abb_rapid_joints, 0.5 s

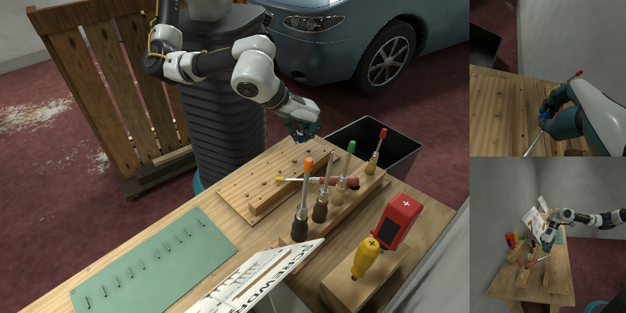R joints 15 46 94 70 -74 -36, 487 -400 158, 5 4 -100, 77 63 6, 4, tips 15 38 124, 24 58 125, 5 57 125, -10 40 57, -21 40 52. Torso joints 432. Base. Camera 654 -923 598, -43 60 -68, 85 51 -9
MoveAbsJ [15.4,45.7,93.6,70.1,-74.5,-36.3], vmax, fine, tool0;
g_MoveTo 4.2;
Set_thumb [14.8,38.2,124.1];
Set_index [23.9,57.7,125.3];
Set_middle [5.5,56.9,124.8];
Set_ring [-9.6,40.5,57.4];
Set_little [-21.2,39.8,52.1];
Set_torso [431.6];
Set_base [0.0,0.0,0.0];

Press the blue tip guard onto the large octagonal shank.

MoveAbsJ [35.2,44.6,78.1,65.2,-83.9,-36.6], vmax, fine, tool0;
g_MoveTo 0.0;
Set_thumb [15.8,48.1,120.9];
Set_index [22.9,51.8,123.4];
Set_middle [5.9,53.0,123.0];
Set_ring [-10.4,42.4,55.9];
Set_little [-21.5,41.4,51.1];
Set_base [0.0,0.1,0.0];
